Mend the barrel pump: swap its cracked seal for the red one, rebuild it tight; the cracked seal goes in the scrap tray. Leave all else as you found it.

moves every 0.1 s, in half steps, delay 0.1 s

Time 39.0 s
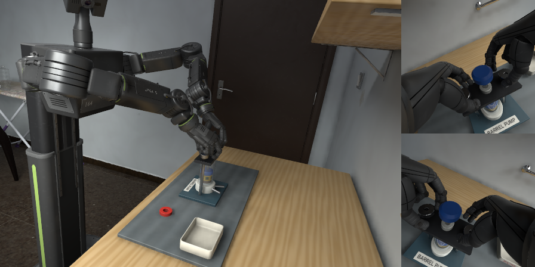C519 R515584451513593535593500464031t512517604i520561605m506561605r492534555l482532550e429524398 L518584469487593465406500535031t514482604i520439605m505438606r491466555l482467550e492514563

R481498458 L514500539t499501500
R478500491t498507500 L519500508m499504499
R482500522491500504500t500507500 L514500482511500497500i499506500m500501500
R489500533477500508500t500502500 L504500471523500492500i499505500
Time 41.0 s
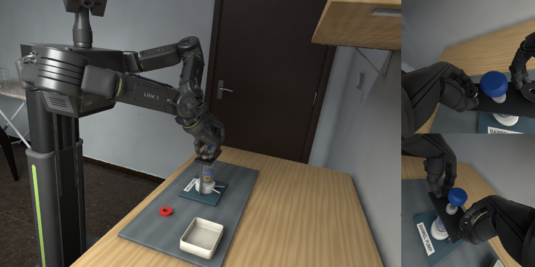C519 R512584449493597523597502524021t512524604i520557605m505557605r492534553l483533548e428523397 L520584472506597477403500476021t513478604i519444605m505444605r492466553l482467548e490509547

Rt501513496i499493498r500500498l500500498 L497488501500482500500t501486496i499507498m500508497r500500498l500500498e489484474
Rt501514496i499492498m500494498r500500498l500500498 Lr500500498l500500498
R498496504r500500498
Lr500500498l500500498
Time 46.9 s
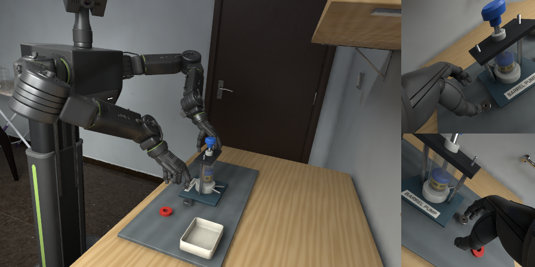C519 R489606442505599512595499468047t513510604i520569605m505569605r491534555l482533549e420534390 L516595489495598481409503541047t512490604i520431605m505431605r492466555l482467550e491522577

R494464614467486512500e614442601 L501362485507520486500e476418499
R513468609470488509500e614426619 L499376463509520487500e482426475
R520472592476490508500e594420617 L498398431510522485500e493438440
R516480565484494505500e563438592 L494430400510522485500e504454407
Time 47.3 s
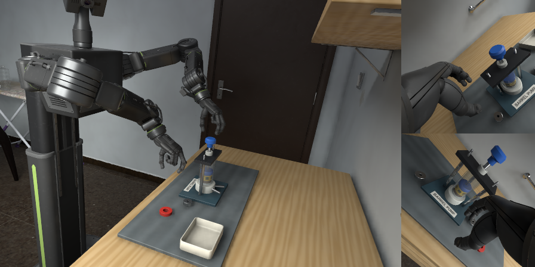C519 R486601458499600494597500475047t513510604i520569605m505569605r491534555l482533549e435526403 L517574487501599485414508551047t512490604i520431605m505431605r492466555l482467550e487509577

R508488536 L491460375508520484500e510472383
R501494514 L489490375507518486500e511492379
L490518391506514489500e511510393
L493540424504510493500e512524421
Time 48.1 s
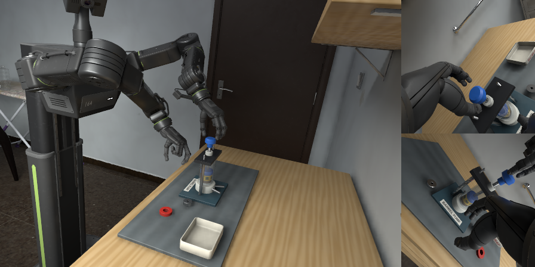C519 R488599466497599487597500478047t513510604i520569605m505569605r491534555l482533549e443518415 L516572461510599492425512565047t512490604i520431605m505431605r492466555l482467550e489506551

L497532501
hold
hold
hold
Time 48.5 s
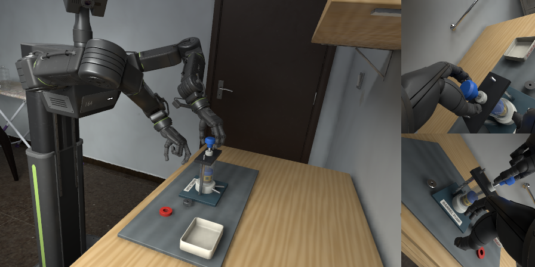C519 R488599466497599487598500478047t513510604i520569605m505569605r491534555l482533549e443518415 L516579461510599492425513565047t512490604i520431605m505431605r492466555l482467550e491510550

hold
hold
hold
R498500499
R499500497498500499500
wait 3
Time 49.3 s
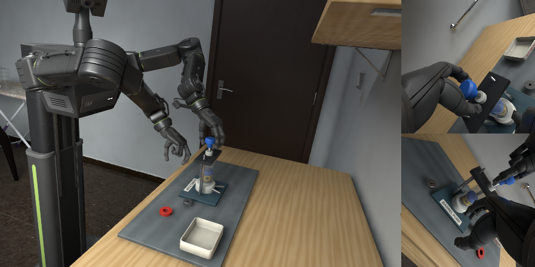C519 R488599466497599486597500478047t513510604i520569605m505569605r491534555l482533549e443518415 L516579461510599492425513564047t512490604i520431605m505431605r492466555l482467550e491510550

Lt501497500i500503500m500502500
Lt501495500i500505500m500505500
Lt500495500i500505500
Lt500496500i500505500m500505500
Lt500496500i500505500m500504500
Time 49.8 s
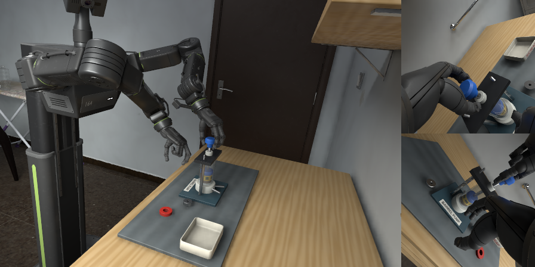C519 R488599466497599486598500478047t513510604i520569605m505569605r491534555l482533549e443518415 L516579461510599492425513564039t513486604i520436605m505435605r492466555l482467550e491510550

Lt500496500i500505500m500504500
Lt500496500i500505500m500504500
Lt500496500i500505500m500504500
L497498501t500496500i500506500m500504500
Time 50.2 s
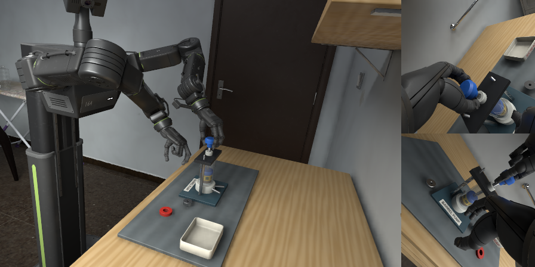C519 R488599466497599486598500478047t513510604i520569605m505569605r491534555l482533549e443518415 L516579461510599492425513564029t513482604i520441606m505440605r492466555l482467550e491510550

Lt500496500i500501500m500504500
Lt500501500m501504500
L497494501m501504500
L497476501m500504500
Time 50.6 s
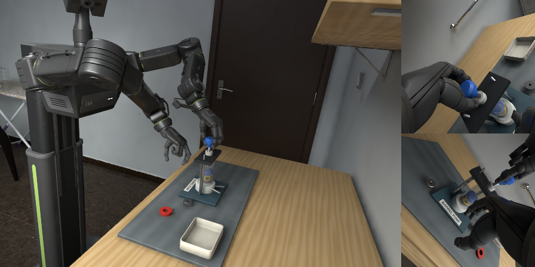C519 R488599466497599486598500478047t513510604i520569605m505569605r491534555l482533549e443518415 L516579461510599492425513564023t513479605i520443606m505445605r492466555l482467550e491510550

L497454501m500505500
L497434501t500494499i500504499m500500499
L497418501t501488498i499506499m500501499r500500498l500500499e484458510
L497400501t501485497i499507499m499503498l500500498e479450509
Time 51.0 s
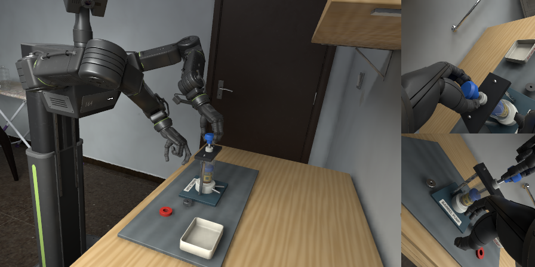C519 R488599466497599486598500478047t513510604i520569605m505569605r491534555l482533549e443518415 L516574461510599492425513565024t513482605i520443606m506447605r492466555l482467550e490507551

L497380501i499507498m499505498r500500497e476444512
L496366503i499509498m500506498l501500498e473444517
L500366513r500500498l501499498e474450524
L512394547r500500498e480468551
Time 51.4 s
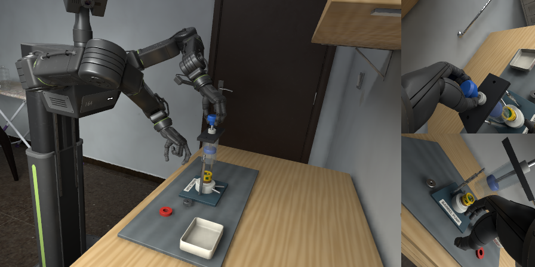C519 R488599466497599486597500478047t513510604i520569605m505569605r491534555l482533549e443518415 L516557461510599492425513564019t513478604i520444606m505448605r492466552l482467547e486499553

L526430584r500500498l500500498e488488579
L540466614e491506604
L546486628r500500498l500500498e490520613
L547498633e488530613
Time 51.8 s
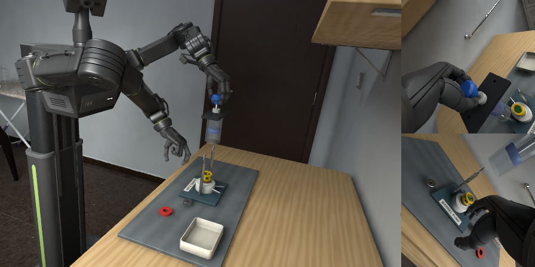C519 R488599466497599486598500478047t513510604i520569605m505569605r491534555l482533549e443518415 L520543471510599492425513565019t513478604i520444606m505448605r492466550l483467545e483495564

L546506632500500500500e484538611
L542526626r499499499l500499499e484544603
L539550615e486552590
L531582591e493556569
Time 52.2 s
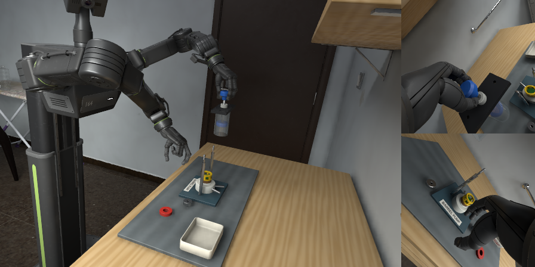C519 R488599466497599486598500478047t513510604i520569605m505569605r491534555l482533549e443518415 L528544492510599491425513565019t513478604i520444606m505448605r492466548l482466544e481500583

L520606565e501556546
L510626537r500499499l500499499e509552521
L503634515
L498628504
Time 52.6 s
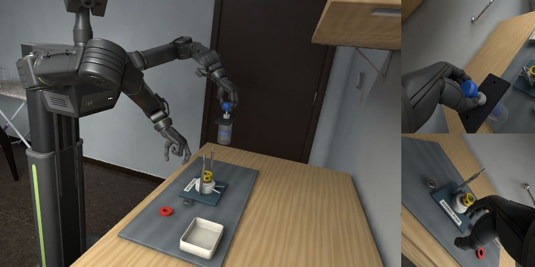C519 R488599466497599486598500478047t513510604i520569605m505569605r491534555l482533549e443518415 L533560504510599491425513564019t512478604i520444606m505448605r491465548l482465543e481509592

L496618500
L496596500
L496574500
L496544500
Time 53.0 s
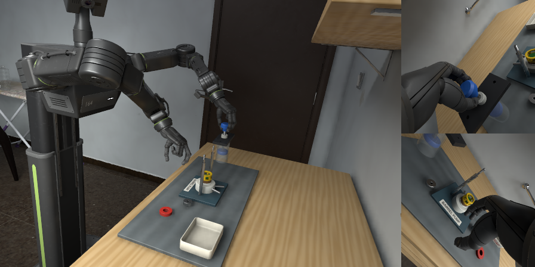C519 R488599466497599486597500478047t513510604i520569605m505569605r491534555l482533549e443518415 L533578505510599492425513564019t513478604i520444606m505448605r492465547l482465542e484518591

hold
hold
hold
hold
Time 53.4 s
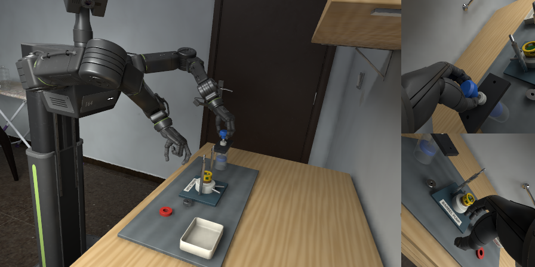C519 R488599466497599486598500478047t513510604i520569605m505569605r491534555l482533549e443518415 L533586505510599491425513564019t513478604i520444606m505448605r492465547l482465542e485521591

hold
hold
L496496498
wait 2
R526498507
R555498511
R580500503
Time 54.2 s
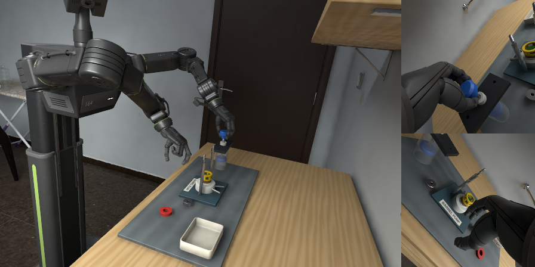C519 R489599466497599486597500478047t513510604i520569605m505569605r491534555l482533549e444518415 L533585505510599491425513564019t513478604i520444606m505448605r492465547l482465542e485521591

R589502490e516510522 L498498499
R592502476
R591502469
R582510469
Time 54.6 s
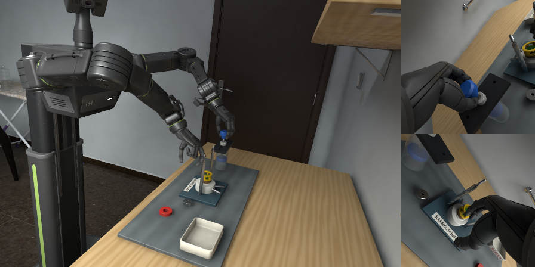C519 R501599466496599486597500478047t513510604i520569605m505569605r491534555l482533549e446520419 L533586505510599491425513564019t513478604i520444606m505448605r492465547l482465542e485521591

R570518474
R546530481e508550502
R524536488
R508530493
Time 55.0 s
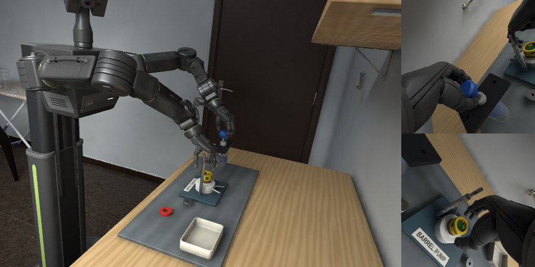C519 R515602462496599486597501478047t513510604i520569605m505569605r491534555l482533549e448525421 L533586505510599492425513564019t513478604i520444606m505448605r492465547l482465542e485521591

hold
hold
hold
hold
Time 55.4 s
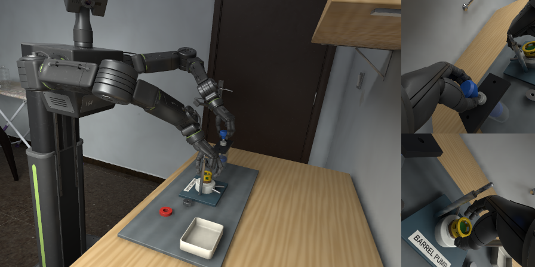C519 R516606461497599486597500478047t513510604i520569605m505569605r491534555l482533549e449529420 L533586505510599491425513564019t513478604i520444606m505448605r492465547l482465542e485521591

hold
hold
R496498500
R494498499
hold
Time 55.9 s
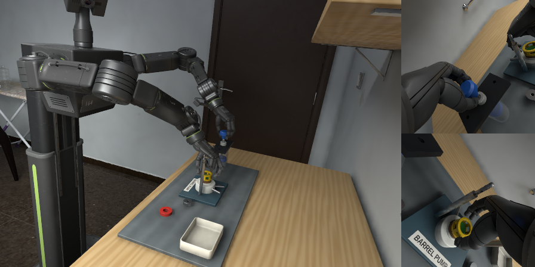C519 R516606461497599486598500478047t513510604i520569605m505569605r491534555l482533549e449529420 L533586505510599491425513564019t513478604i520444606m505448605r492465547l482465542e485521591

hold
hold
Rt500503500i500497500m500498500
Rt500505500i500495500m500495500
Rt500505500i500495500
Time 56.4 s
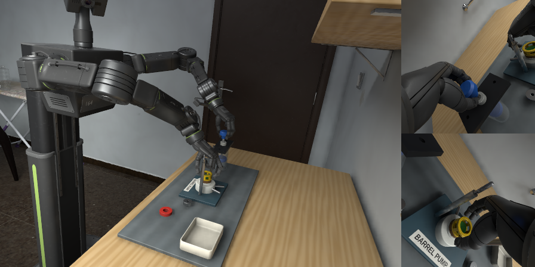C519 R516606461497599486598500478046t513510604i520568605m505569605r491534555l482533549e449529420 L533586505510599491425513564019t513478604i520444606m505448605r492465547l482465542e485521591

Rt500504500i500495500m500496500 Lt502489497i498509497m500504498r500499500
Rt500504500i500495500m500496500
Rt500504500i500495500m500496500
Rt500499500i499500500m500496500
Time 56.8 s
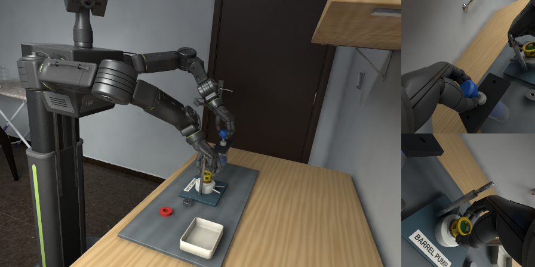C519 R516606461497599486597500478035t513515604i520562605m505563605r491534555l482533549e449529420 L533586505510599491425513564019t513478604i520445605m506448604r492464547l482465542e485521591

Rt500502500i499498500m501500500
Rt501507499i499496499m500499499r500500499
Rt501513498i500494499m500497499r500500497l501500498
R498496499t501513498i500494499m500495499
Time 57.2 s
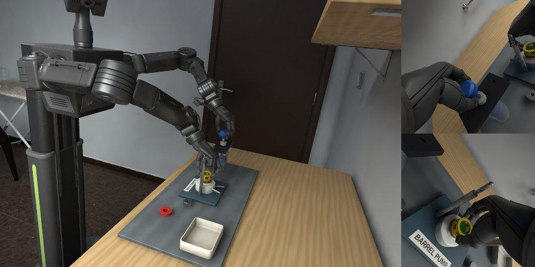C519 R516606461497599486597500478035t513514605i520561606m505562605r491534555l482533549e449529420 L533586505510599491425513564019t513478604i520445605m506449604r492464547l482465542e485521591

R498486499t501513498i499493499m500495499
R498474499i499492499m500494499r500500498l500500498
R496466498r500500498
R496464498r500500498l500500498
